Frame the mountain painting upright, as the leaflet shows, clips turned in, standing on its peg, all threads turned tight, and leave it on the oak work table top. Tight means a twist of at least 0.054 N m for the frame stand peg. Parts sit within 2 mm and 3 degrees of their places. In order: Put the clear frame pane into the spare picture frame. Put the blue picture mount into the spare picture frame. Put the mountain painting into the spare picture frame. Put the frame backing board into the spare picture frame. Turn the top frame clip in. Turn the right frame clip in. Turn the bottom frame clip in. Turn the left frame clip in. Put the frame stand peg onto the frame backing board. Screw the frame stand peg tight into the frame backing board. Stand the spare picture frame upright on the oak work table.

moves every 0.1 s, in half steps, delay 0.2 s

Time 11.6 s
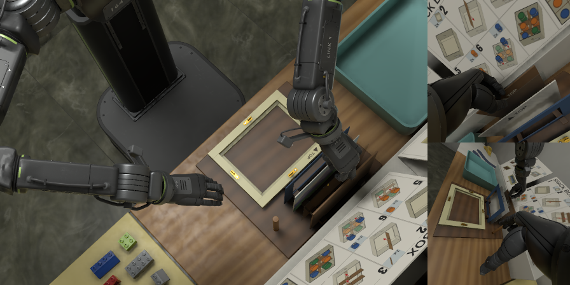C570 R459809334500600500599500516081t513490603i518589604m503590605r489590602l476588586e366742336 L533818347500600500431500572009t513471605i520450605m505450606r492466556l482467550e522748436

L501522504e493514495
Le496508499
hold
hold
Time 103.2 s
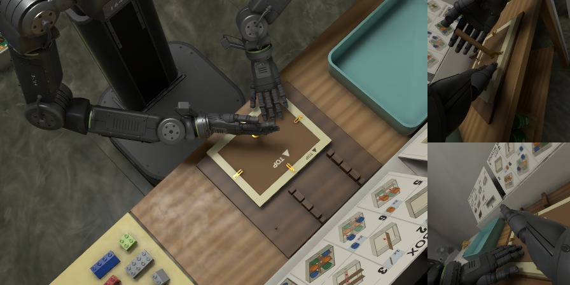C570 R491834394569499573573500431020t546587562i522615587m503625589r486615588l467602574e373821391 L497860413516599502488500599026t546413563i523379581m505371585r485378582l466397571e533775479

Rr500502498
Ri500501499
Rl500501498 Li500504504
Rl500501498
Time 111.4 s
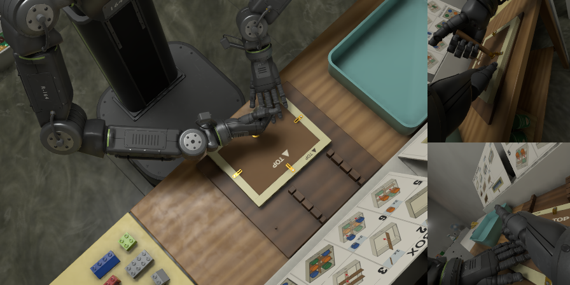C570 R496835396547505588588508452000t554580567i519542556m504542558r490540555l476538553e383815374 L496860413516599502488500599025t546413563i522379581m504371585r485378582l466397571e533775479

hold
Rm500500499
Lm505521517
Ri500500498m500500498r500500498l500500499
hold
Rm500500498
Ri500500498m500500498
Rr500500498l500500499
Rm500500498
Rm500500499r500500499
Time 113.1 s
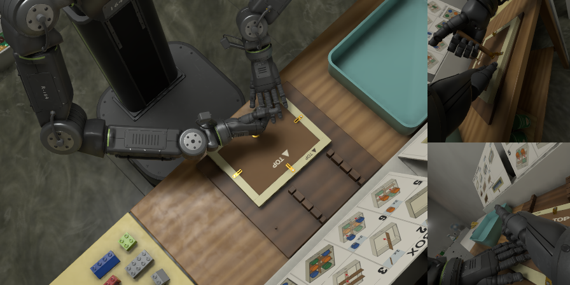C570 R496835396547505588588508452000t554580567i519542553m504541553r490539552l476538552e383815374 L496860413516599502488500599025t546413563i523380581m504371586r485378582l466397571e533775479

Li500501502
Rr500500498 Li500501502m504521517
R502500498502504500500i500500498m500501497l500500499
R504500497502512500500r500500498 Li500503503
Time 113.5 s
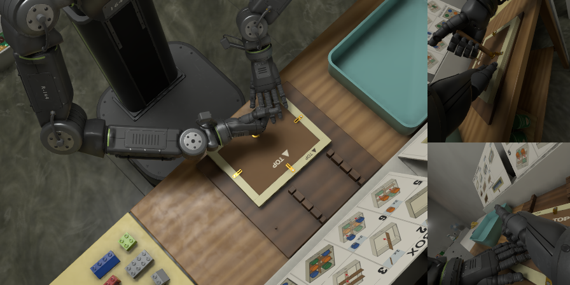C570 R496835396547505588588508452000t555580567i519541552m504541552r490538551l476538551e383815374 L496860413516599502488500599025t546413563i523379581m504371585r485378582l466397571e533775479

R508502497502524500500 Li500503504m504522518
R511502494500534500500i501501498m500501497l500500499
R513500492502540500500r500500498 Li500503504
R515500492502544500500
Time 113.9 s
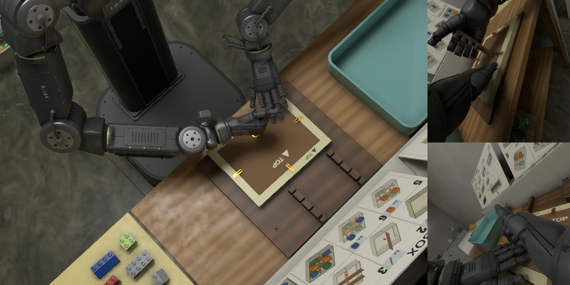C570 R497835396552505585585508447000t555580567i519541551m504540551r490538551l476537550e382816376 L496860413516599502488500599025t546413563i523379581m504371585r485378582l466397571e533775479

R515500490502546500500i500501498m500501497l500500499 Li500504504m504522518
R514500488502548500500r500501498
R512500486502548500500 Li501503503m504522518
R512500486502548500500i500501498l500500499 Lm504522518
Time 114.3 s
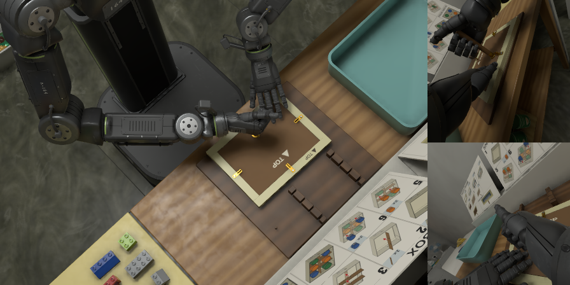C570 R500835394571505571570508429000t555580567i520541551m504540551r490537550l476537550e380819383 L496860413516599502488500599025t546413563i522379581m504371585r485378582l466397571e533775479

R510500484502548500500
R510500484502550500500i500501498e517520621
R508500483502550500500m500501497r500501498l500500499
R508502483504550501500i500501498e532506625
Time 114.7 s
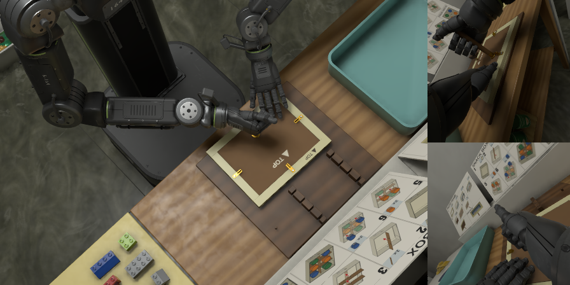C570 R502835391587505550549507413000t555580567i519540550m504540550r490537549l476537549e380823395 L496860413516599502488500599025t546413563i523379581m504371585r485378582l466397571e533775479

R506502483504548501500e534500598
R503502481504550501500i500501498r500501498l500500499e533496564
R503502481502550500500e532496540 L499518504i500504503
R501502482502550500500i500501497m500502497e534496524
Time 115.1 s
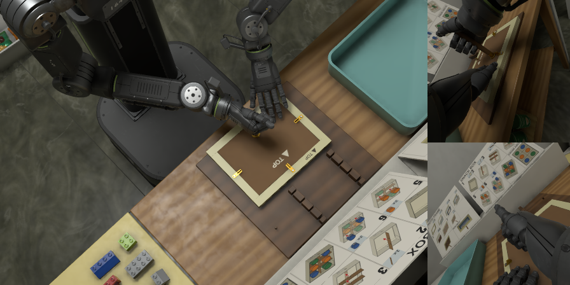C570 R504835387597505525524508403000t555580567i519539550m504539550r490537549l476536549e384824414 L496860413516599502488500599025t546413563i523379581m504371585r485378582l466397571e533775479

R501500482502548498500r500501498l500500499e536498513 Lm503523519
R499500482502548498500e541498506 Li500504504
R500500484502540498500r500501498e535498505
Rl500500499e525498505 Lm504522518
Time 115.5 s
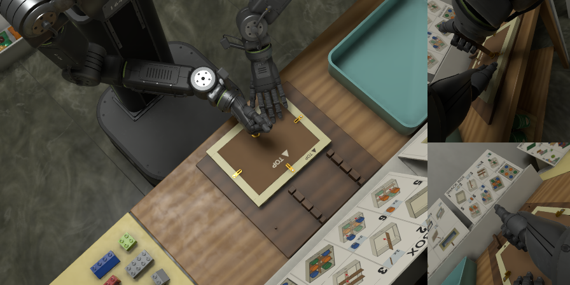C570 R504835383600505498498507400000t555579567i519538549m504538549r490536548l476536548e389824419 L496860413516599502488500599025t546413563i522380581m504371585r485378582l466397571e533775479

Rr499501498 Li500504505m504523518
R500500498504506497500m500502497 Li500503504
Rr500502498l500500499 Lm504522518
Rr500502498 Li501504504m504522518
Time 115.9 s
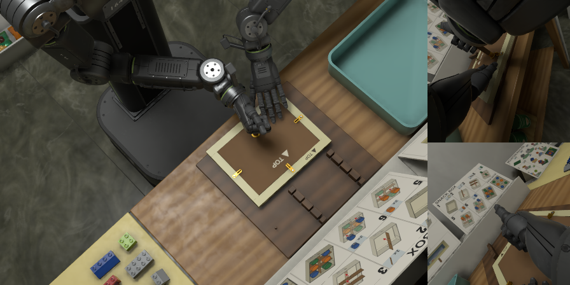C570 R504835381598505482481507402000t555579567i519538549m504538549r490535547l476536547e393823419 L496860413516599502488500599025t546413563i522380581m503371586r485378582l466397571e533775479

Li501503504m504522517
Ri500500507m501500508r500500508l500500505 L501516506i501502503
Ri500508525m500508528r500508527l500506518 L501514504i501503504m504522517
Ri500518532m500519536r500520535l499513523 L501512504i501503503
Ri501520527m498522530l499514518 L499510504i501502502
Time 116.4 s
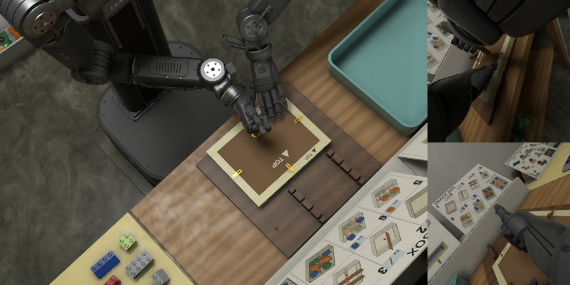C570 R504835381598505481481507402000t555579567i519538550m504537550r490535548l476535548e394823419 L496860413516599502488500599025t546413563i522380582m503371586r485378582l466397571e533775479

Rt498501500i501515510m498514513r498515512l499509508e503500492 L499510506i501502502
R502498500i500507504m501509505r500507504l499505503 L501506506
R498486498e496502482 L501494504i501501501m504520515
R494472497r500502501e491502481 L506480501511500505500m504519515
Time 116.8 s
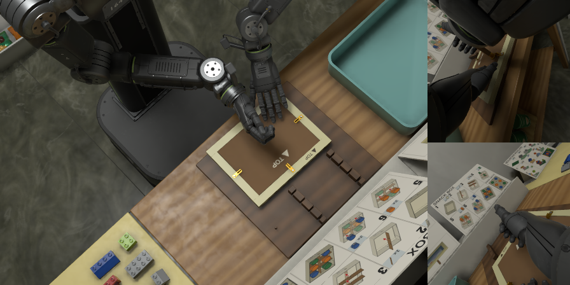C570 R504835381598505481480508402000t555580567i519556582m503556586r489553582l475548571e393823419 L496860413516599503488499599024t546413563i522381583m503372587r485378582l466397571e533775478

R494448499t499501500e488502471 L521460493509500507500
R494428499e491502463 L540438482506500511500i500498498m502517512
R494410501t501500500e495502462 L562416467502498518500i499498498m501508505
R491406493500492498500e490502459 L577402457499494522500i499498498m498490493
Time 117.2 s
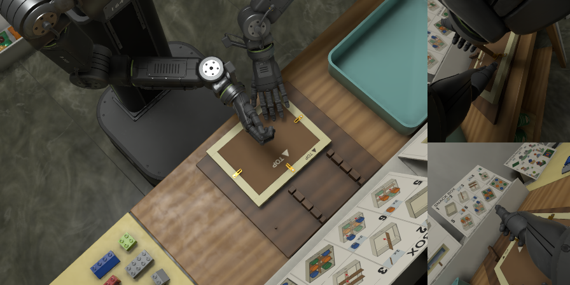C570 R504831380598505480480509402000t553581567i519558584m504560588r489556584l474550572e392824416 L498857413514599506488496599018t546413563i523382584m507382596r485378582l466397571e534771479

R479426477498474498500e462498414 L579406455500484528500m496482486
R466452456497454496500e429488369 L569418456500472532500m496483487
R453474438495436495500 L553442460505456536500m498492492
R447484425495424493500 L541462464509444539500m499496495
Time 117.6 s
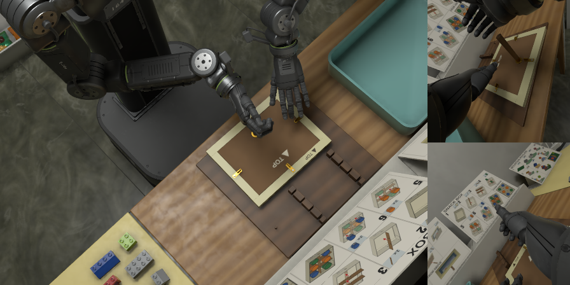C570 R503817379599504485484509402000t554581567i519558584m504560588r489556584l474550572e390824409 L509843407502600506486494599020t546413563i522379582m506381595r485378582l466397571e537757482

R442488419495418493500 L532478469514434540500
R442490419495416495500 L529486474514430540500e498492474
R442490417495416495500 L527490476514428542500e499494476
R444492419497416496500e468432414 L525492476514428542500
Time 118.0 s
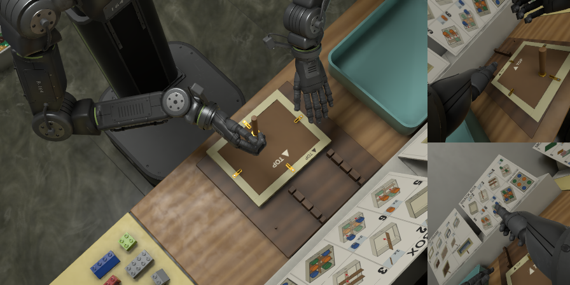C570 R495813370597501524524506403000t554581567i519558584m504560588r489556584l474550572e373817381 L517835401478597508460484590025t546413563i522379581m504372586r485378582l466397571e538750480

R449496422502424500500 L527492478516428542500
R456500429507434507500 L525492476516428542500
R465504440513452518500 L525492478516428542500
R475508451518470530500 L523492479514428540500
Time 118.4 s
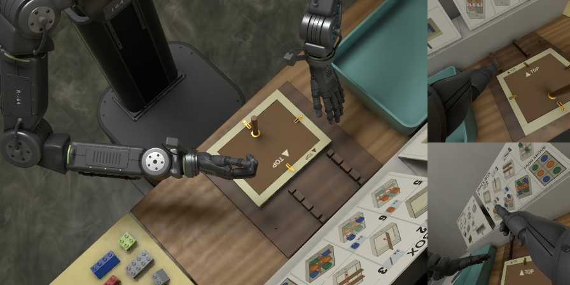C570 R486812358576500565565503424000t554581567i519558584m504560588r489556584l474550572e366805364 L520833396453588501434463565025t546413563i522379581m503371585r485378582l466397571e538750477

R487512463524490545500 L524492481514428540500
R496516472530506554500 L524492481514428540500
R503518481531518564500 L524494481514428542500
R508518485534526568500 L522494481516428542500
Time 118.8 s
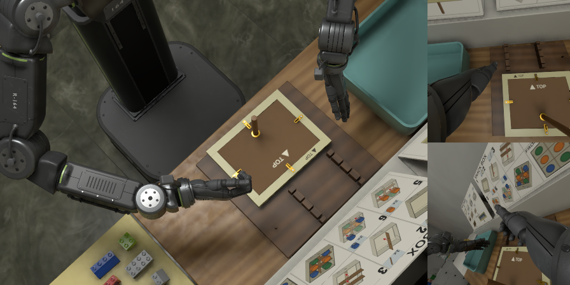C570 R482813350560501580578520441000t554581567i519558584m504560588r489556584l474550572e368796354 L524831392435575485425441530025t546413563i522379581m503371585r485378582l466397571e537752474

R510518484534530570500e536368428 L522494481514428542500e499510482
R510518482534532570500e554366436 L520492481514430542500
R508518483534530570500 L520492481514432540500
R507518481534532572500 L518492483513438537500
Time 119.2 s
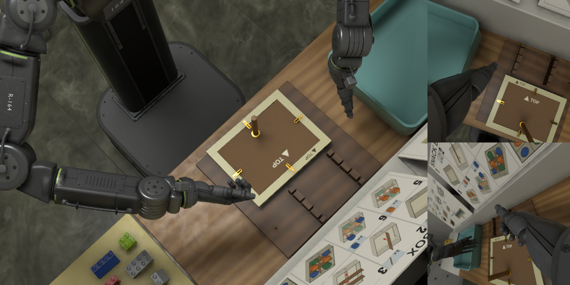C570 R483817347567510574556558441000t554581567i519558584m504560588r489556584l474550572e370778342 L528830387430560462437423494025t546413563i522379581m503371585r485378582l466397571e537754472

R510518482532532572500 L512494488510450529500
R512518482532530572500 L509496491507462521500
R514518486532528570500 L503496495506476513500
R514516488529526565500 L502498498503486508500
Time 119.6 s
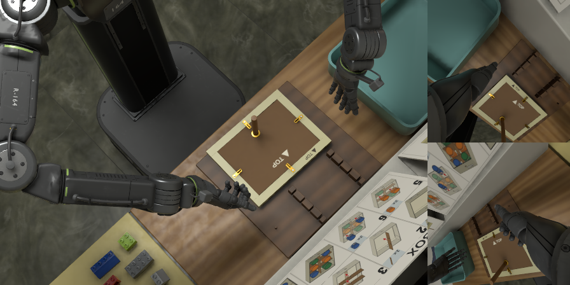C570 R485820343572523565518585450000t554581567i519558584m504560588r489556584l474550572e380761335 L531829383436549441462413469025t546413563i522379581m503371585r485378582l466397571e537756471

R511512494523520551500 L500498500
R510506499517516538500e559484506
R504504501511510523500
R502502502508506513500
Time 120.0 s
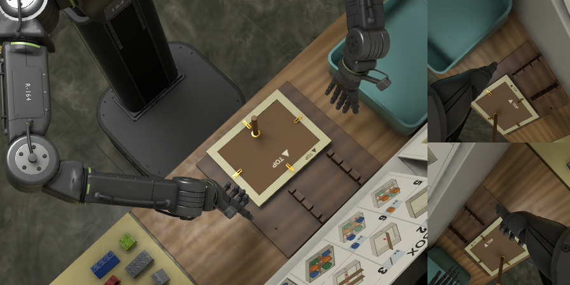C570 R487824340570539559478591465000t554581567i519558584m504560588r489556584l474550572e392755335 L532828382440546435471411463025t546413563i522379581m503371585r485378582l466397571e536756470

hold
hold
R498498502500500502500
R498498502
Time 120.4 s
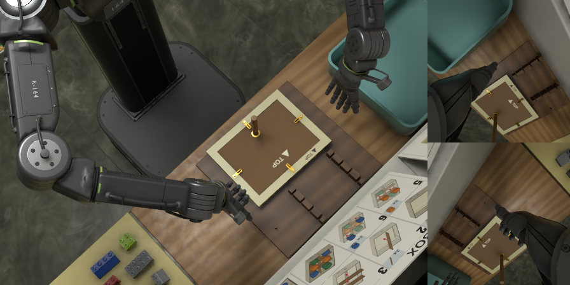C570 R488825340569543558467590472000t554581567i519558584m504560588r489556584l474550572e397754335 L532828382440546435472411463025t546413563i522379581m503371585r485378582l466397571e536756470

hold
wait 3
R498500500 L496496501
hold
hold
